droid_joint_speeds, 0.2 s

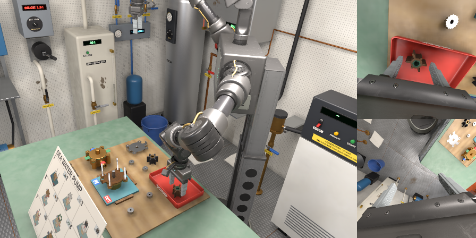R joints 141 7 -141 64 -85 62 125, 573 -241 543, 0 0 -100, 0 100 0, 110. L joints 78 74 -120 134 -60 -29 5, 263 415 55, 0 0 -100, 67 -74 0, 70. Torso joints 885. Base. Camera 235 1295 909, 4 -86 -51, -99 -9 7

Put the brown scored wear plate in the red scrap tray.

[0.00, -0.01, -0.01, -0.01, 0.00, 0.01, -0.01, 0.00, 0.35, 0.06, 0.16, 0.18, -0.44, 0.32, 0.28, 0.72, 0.000, 0.000, 0.000, 0.00]
